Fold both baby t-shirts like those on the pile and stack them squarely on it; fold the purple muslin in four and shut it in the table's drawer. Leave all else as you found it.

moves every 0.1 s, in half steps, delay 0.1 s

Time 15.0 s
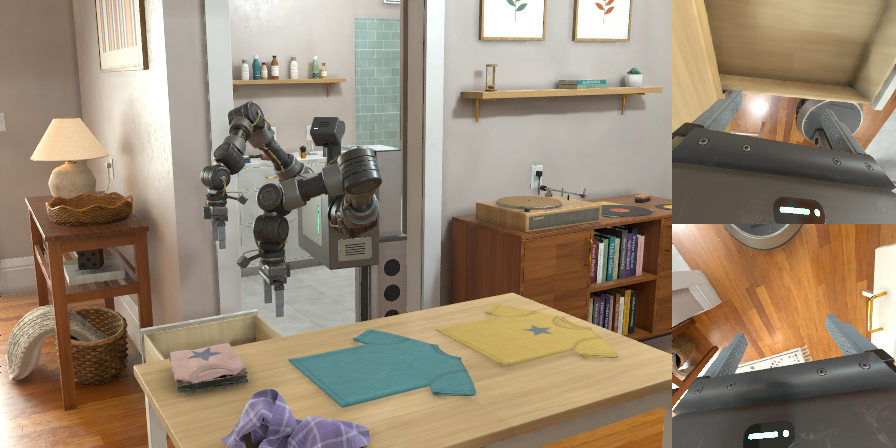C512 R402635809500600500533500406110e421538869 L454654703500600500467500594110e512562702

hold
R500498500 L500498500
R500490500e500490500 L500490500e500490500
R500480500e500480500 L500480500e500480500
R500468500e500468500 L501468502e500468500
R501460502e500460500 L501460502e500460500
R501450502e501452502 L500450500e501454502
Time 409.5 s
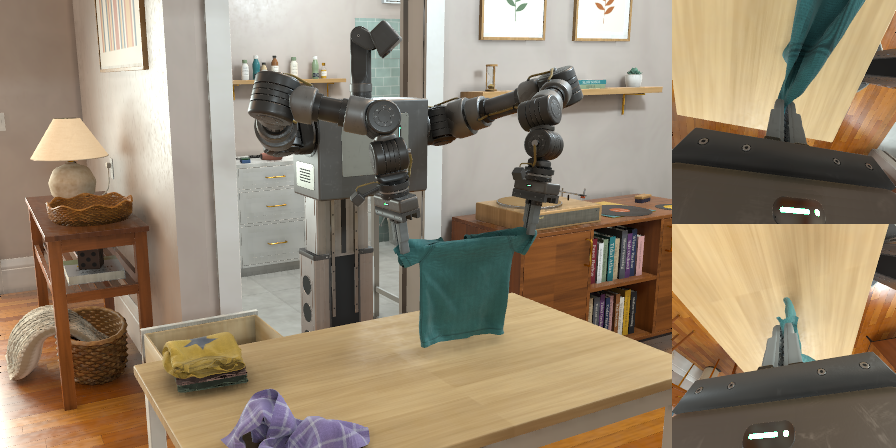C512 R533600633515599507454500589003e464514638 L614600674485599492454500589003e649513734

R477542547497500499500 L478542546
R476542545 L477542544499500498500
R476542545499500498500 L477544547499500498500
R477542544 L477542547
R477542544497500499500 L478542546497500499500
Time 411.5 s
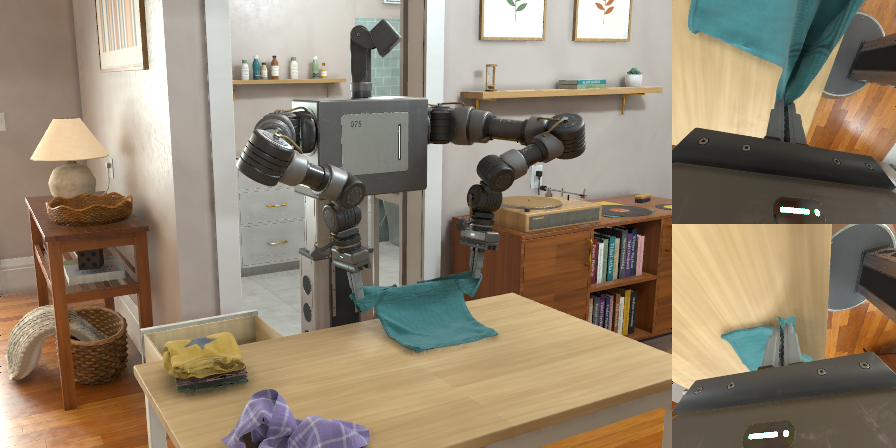C512 R510640678518598502454506589003e459546635 L591640719487598487454506589003e655546736

R477536547497500499500 L475536548
R477540547 L478540548497500499500
R478542546496500498500 L478542546496500498500
R480544540495502499500e519562512 L481544542495500499500
R484546528e508558514 L485546530496500498500
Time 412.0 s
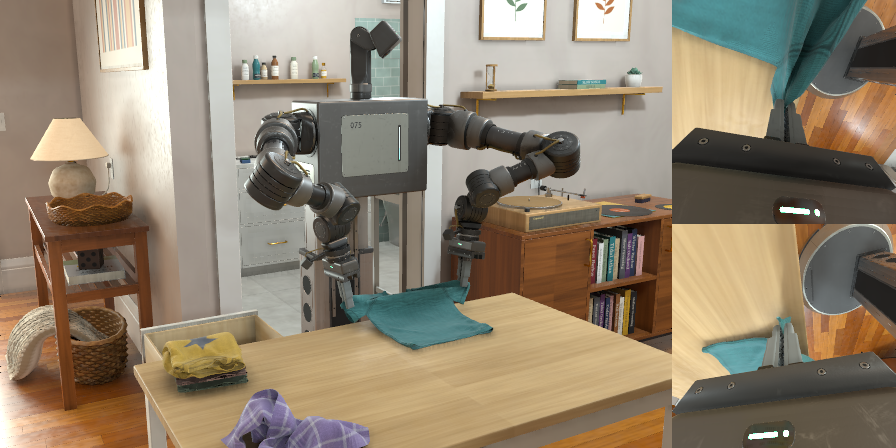C512 R503651690519598500454509589003e464563638 L584651732489598485454509589003e650562733

R491544517497500499500e490548511 L493544516
R495534508 L497536507
R497524502 L499524503
hold
R500504500
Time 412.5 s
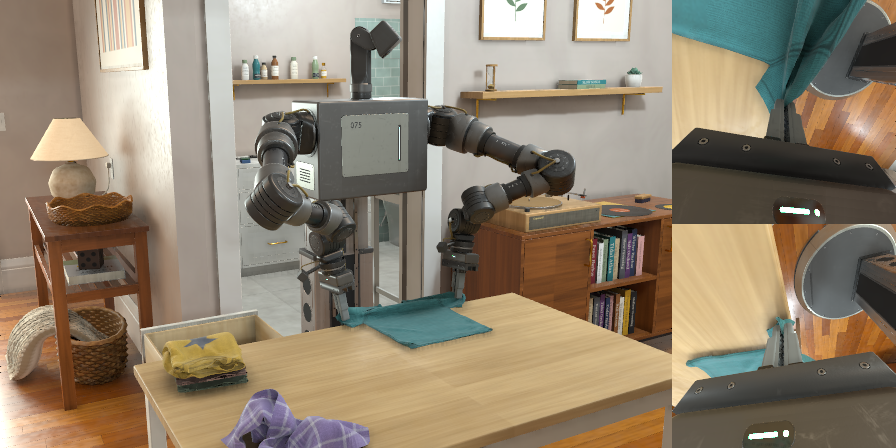C512 R501659694519598499454510588003e462571640 L583659735489598484455510589003e650571737

hold
hold
hold
R498500504503500501512 L498500504501500502512
R496500509503500501527 L493500509504500502527
R494500513505500501500 L494500513504500502500
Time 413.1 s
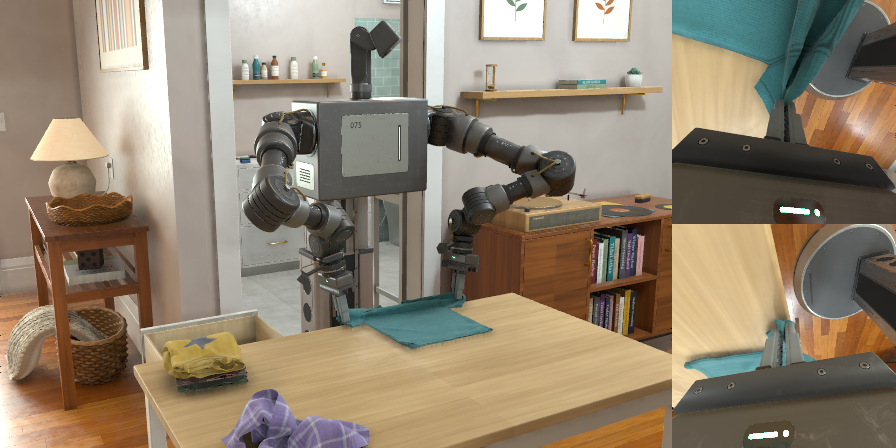C512 R501660694519598500454509589014e461571640 L582660736489598484454509589003e650571738

R494498513505500501515 L496500512504500502528
R493498509507500503500 L496500512505500504500
R495498508 L496498509507500503500
R495496508505500501500 L498496508507500503500
R495494508507500503500 L498494508
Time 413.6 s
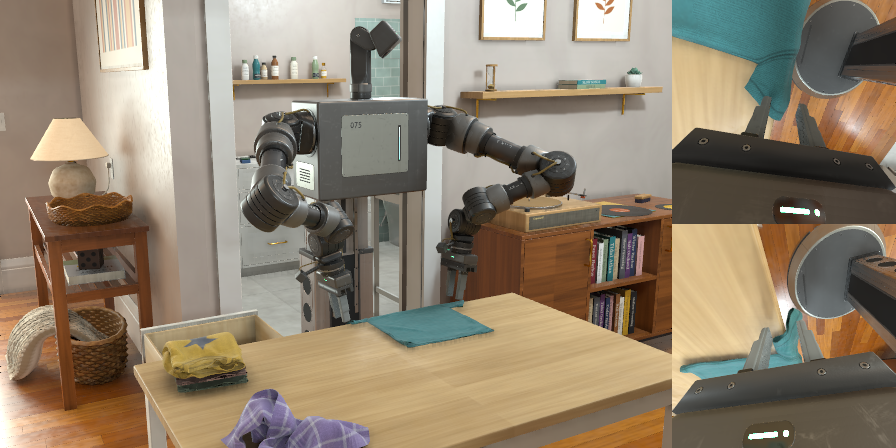C512 R500660696518598504454505589036e460571640 L581660738486598488454504589036e651571739

R494492506507502503500 L498490508504500502500
R496490505504500502500 L498490508505500501500
R495492503504500502500
R498496501 L498498501503500501500
hold
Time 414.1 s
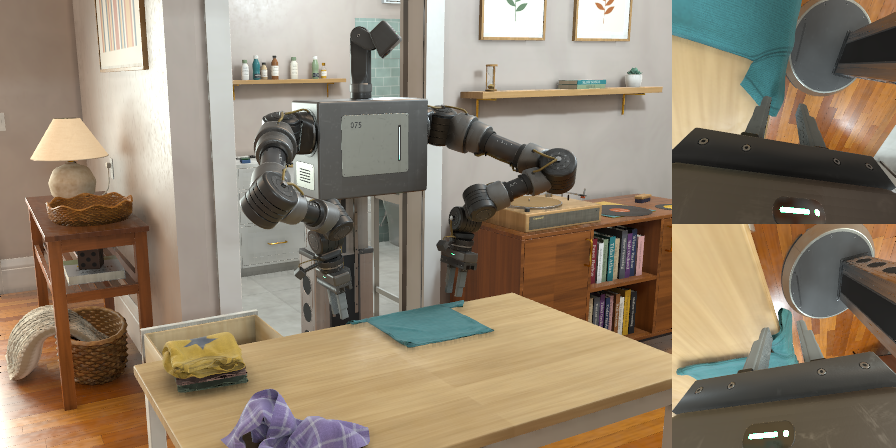C512 R499658698515598508455500589036e459569639 L581658740485599492454500589036e651569738

hold
hold
hold
R501492497 L502490499501500502500
R502480496503500501500 L503478498
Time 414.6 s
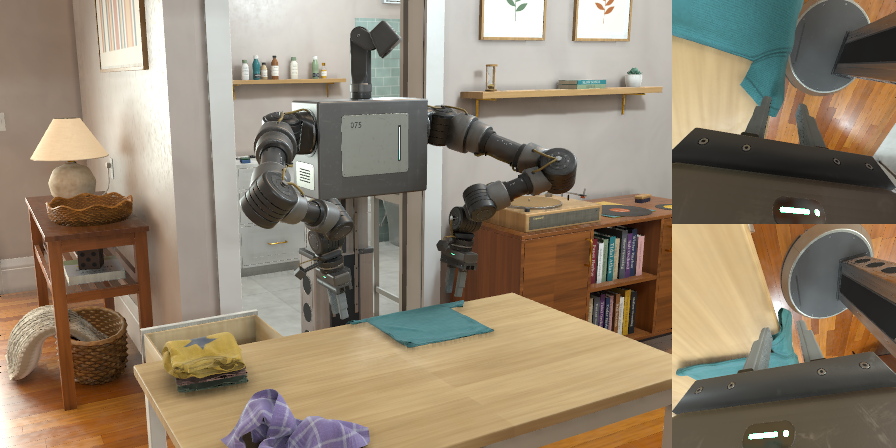C512 R499658698515598508455500589036e459569639 L581658740485599492454500589036e651569738

R504460491504500502500 L508460490504500502500
R509446483507500503500 L509446483507500503500
R518440471503500505500 L516440467507500500500
R528444458500500507500 L516442453507500496500e489412462
R539450444496498509500 L521450434507502491500
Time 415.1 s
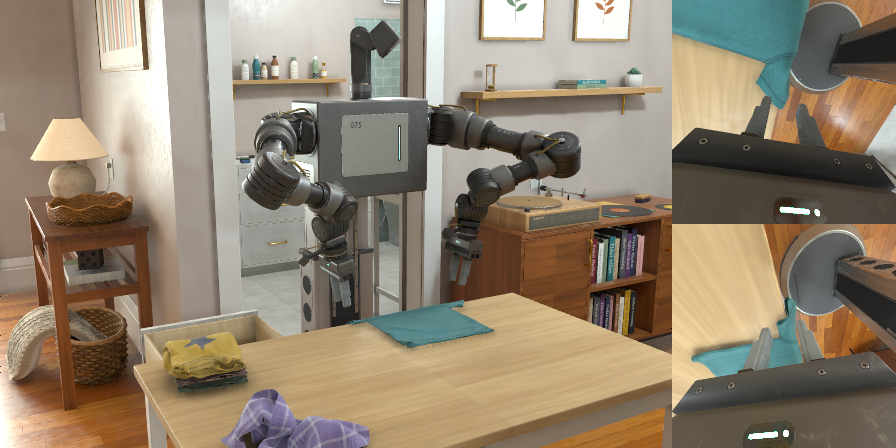C512 R501647693513599511455496589036e461558636 L583647735483598496454496589036e653558735

R549454434494498510500e541418494 L524456423506502490500
R553458429494500510500e538424498 L526460415503500489500
R554460431493500509500e532436502 L526460415501500490500
R555462432e521450504 L524462416500500493500
R554464435496500500500e514456503 L521464418500500496500
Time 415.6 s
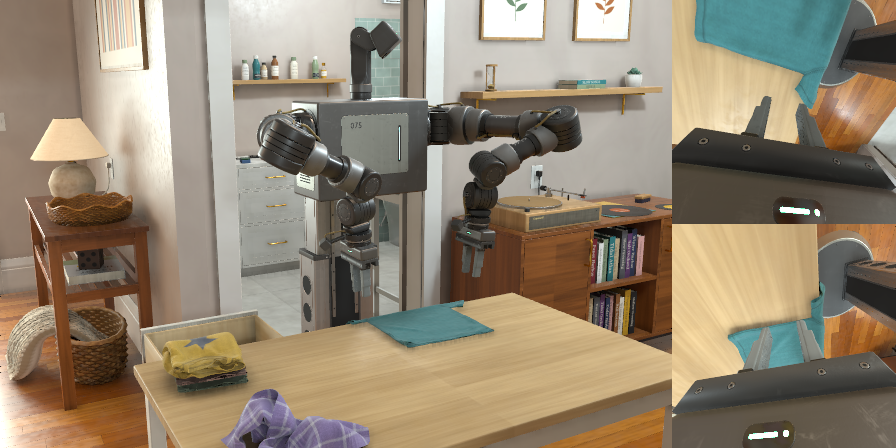C512 R513636677505600506454497589036e470539635 L589636716491600499454497589036e648539727

R556464434 L520464416496500498500
R554466435496500498500 L518466417
R552470439 L517470423497500499500
R546476449496500498500 L514476434497500499500
R534484463 L511484452
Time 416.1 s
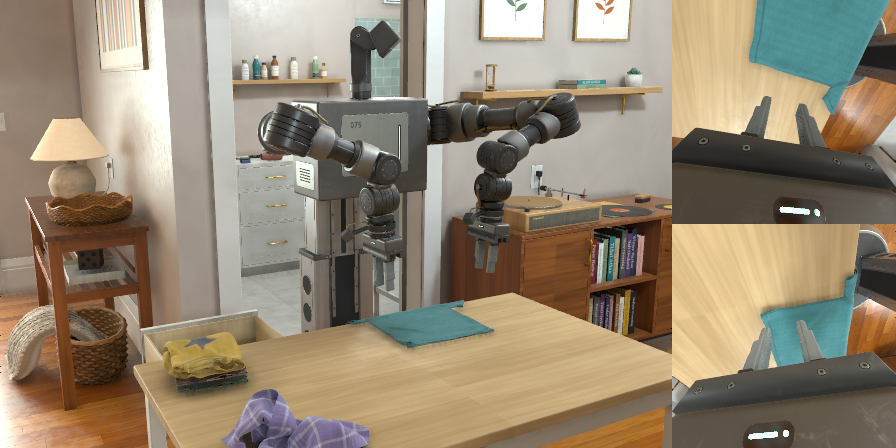C512 R527628661506600504454499589036e473531636 L594628696493600498454499589036e646530725

R521490476497500499500 L507488468
R510494489 L502494485499500498500
L500498496
hold
hold
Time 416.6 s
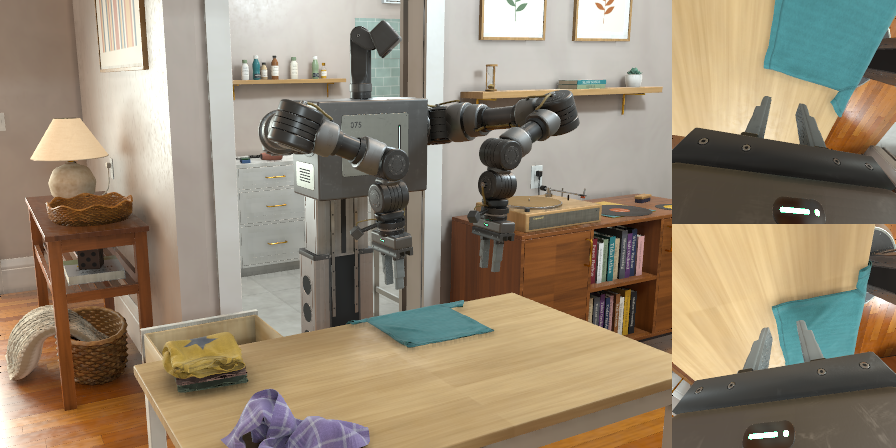C512 R531626657506600503454500589036e475529637 L595626690494600497455500589036e644529723

hold
hold
L501500502
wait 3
R501506502 L497506499
R504512502 L493514497
R510526506499500503500 L488526491501500497500e481512479
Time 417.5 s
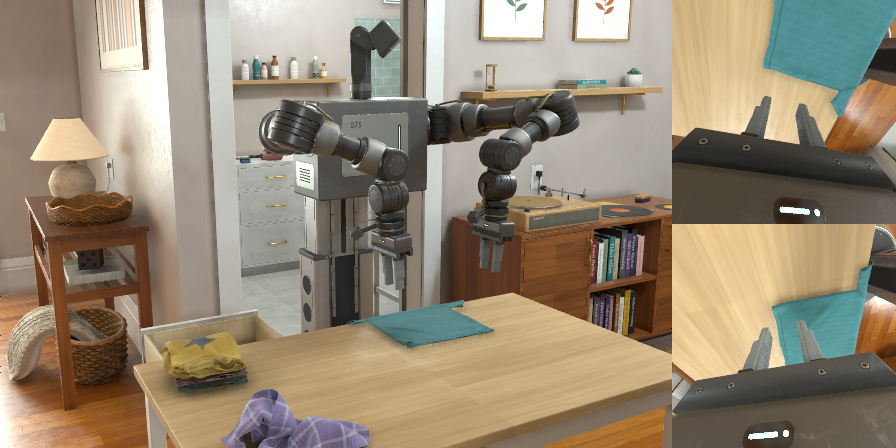C512 R531627658507600503454501589036e475529637 L595626690494600497454500589036e644529724

R514536508498500504500 L485536486501500495500
R518548510499500505500 L482548481501500495500
R518554510499500505500e547534509 L480556482502500496500
R520560509497500507500 L480560482502500496500
R518558510 L481558483501500495500
